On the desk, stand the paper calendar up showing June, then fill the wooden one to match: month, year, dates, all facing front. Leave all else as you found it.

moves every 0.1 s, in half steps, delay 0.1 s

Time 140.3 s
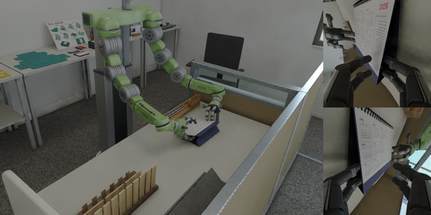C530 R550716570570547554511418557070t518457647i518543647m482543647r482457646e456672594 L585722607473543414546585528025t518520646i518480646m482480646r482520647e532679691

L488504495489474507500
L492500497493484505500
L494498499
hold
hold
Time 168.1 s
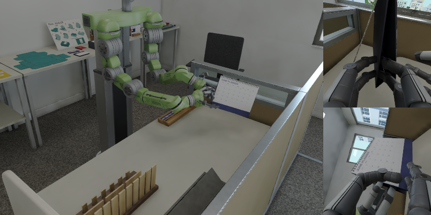C530 R580665586590494543515597483030t518527607i518573647m482573647r482484647e461669606 L586676605585542468469491405000t519505645i518495645m482494645r482504645e499681686

R460456462484500494500i500489500m500489500
R476482481471500491500t500465506i500489500m500489500
R489498493463500490500t500460501i500489500m500489500
R490502495461500490500t500471499i500489500m500489500
R488502495461500490500t500492498i500489500m500489500
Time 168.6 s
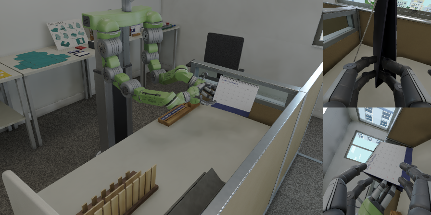C530 R572657579590496543520592467078t518462649i518556647m482555647r482482647e458667603 L586676605585542468469491405000t519505645i518495645m482494645r482504645e499681686

R488502495461500488500t500508499i500489500m500489500
R488502495461500488500t500512500i500489500m500488500
R489502493461500490500t500511500i500489500m500488500
R489504493461500490500t500512500i500488500m500488500
R489502493461500490500t500512500i500488500m500488500
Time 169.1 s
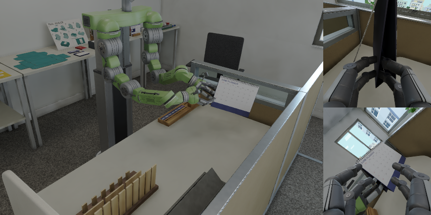C530 R570658577590503543528573437062t518462647i518539647m482538647r482482647e457668602 L586676605585542468469491405000t519505645i518495645m482494645r482504645e499681686

R487504493461498490500t500513500i500487500m500488500
R487502493461498490500t500513500i500487500m500487500
R489502493461498490500t500505498i500493498m500494498r500506498
R489504493461498490500t500516494i500477492m500477492r500522491
R487504491463498492500t500502500i500496500m500497500r500499500
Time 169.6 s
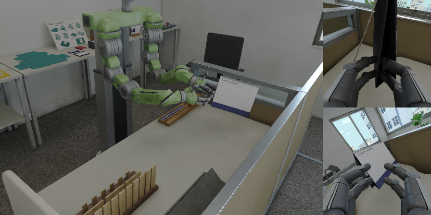C530 R567660574590509542534543417026t518480647i518522647m482521647r482483647e456669601 L586676605585542468469491405000t519505645i518495645m482494645r482504645e499681686

R487504491463496492500t500509497i500487496m500488496r500509496
R487504491461496492500t500495503i500507503m500507503r500487504
R487504491461496490500m500506502r500491503
R487502493461496490500
R487504491461496492500
